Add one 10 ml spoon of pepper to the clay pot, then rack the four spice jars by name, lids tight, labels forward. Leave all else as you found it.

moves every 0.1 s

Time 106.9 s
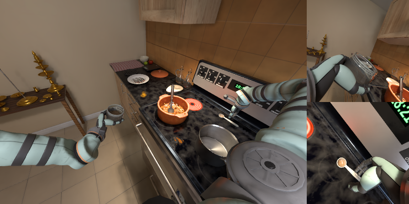C538 R629626376481597486578524558031t513518604i518561605m504561605e608536307 L461592341565533568566519427053t513494604i516428604m503429606e403536264

hold
hold
hold
R501499498500499500500
R508508500500495500500
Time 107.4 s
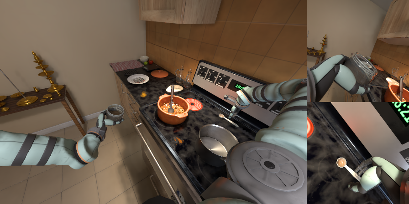C538 R630627376481597485577524559031t513518604i518561605m504561605e608536307 L461592341565533568566519428053t513494604i516428604m503429606e403536264

R515517502500491500500
R515522504500493500500
R511523505
R506519503
R502513500
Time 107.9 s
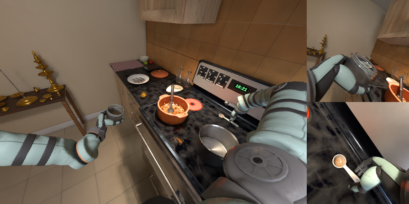C538 R636639378482597483572525565031t513518604i518561605m504561605e604545315 L461592341565533568566519427053t513494604i516428604m503429606e402536264

R500505499
R499500498
Ri500501501
R499499498
Rt500502500i500499500m500498500
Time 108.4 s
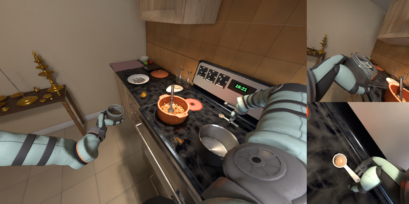C538 R636640378482597484572524565031t513518604i518560605m504561605e604547316 L461592341565532568566519428053t513494604i516428604m503429606e403536264

Rt500504500i500496500m500495500 Lt503459490i501525497
Ri500496500 Lt503461490i501524497m501523494
Rt500504500i500496500m500495500 L500498498t503461491i500524498
Rt500503500i500496500m500495500 Lt503462491i500523498
Rt500503500i500496500m500495500
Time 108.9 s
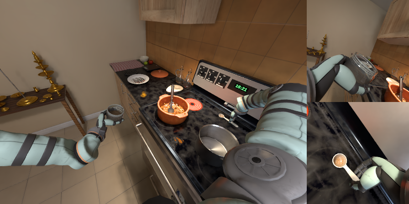C538 R636640378482597484572524565019t513523604i518554605m504554605e603547316 L461592341565533568566519428053t513494604i517427604m504429606e403536264

Rt500503500i500496500m500495500
Rt500503500i500496500m500495500 Lt503463492i500523498
Rt499503500i500496500m500495500
Rt499499500i500496500m499500500
Ri500496500m500501500
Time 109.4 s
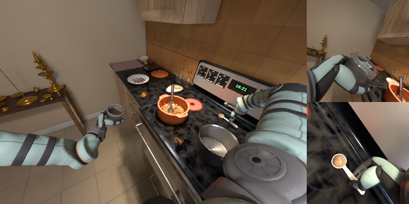C538 R636640378482597484572524565012t513524604i518549605m503549605e603547316 L461592341565533568566519428053t513494604i517427604m505429606e403536264

Rt500499500i500495500
Ri500495500
Ri500495500
Rt501513497i499493497m500495498
Rt503525491i499487493m500491496
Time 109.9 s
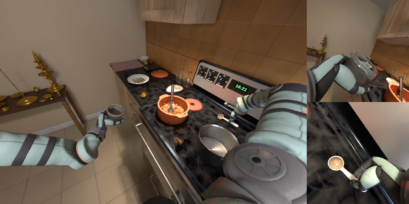C538 R636640378482597484572524565003t513529603i517540604m504548605e603547316 L461592341565533568566519428053t513494604i517427604m505429606e403536264

Rt504532485i498482489m500488495
Rt504526487
Rm501490495
Rt504525487i497482489
hold
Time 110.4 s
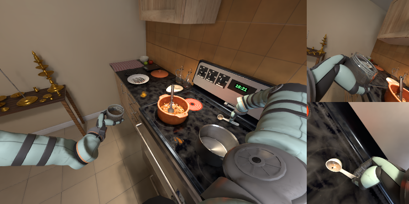C538 R636640378482597484572524565000t512532603i518540604m505545604e603547316 L461592341565533568566519428053t513494604i517427604m505429606e403536264

Rt505525487
hold
hold
hold
hold
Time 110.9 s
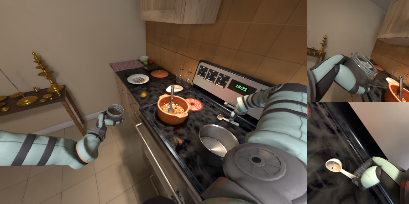C538 R636640378482597484572524565000t512532603i518540604m505545604e603547316 L461592341565533568566519428053t513494604i517427604m505429606e403536264

hold
hold
R499497498
R496490496 L500498498500501501500
R493482493 L500497497500502502500
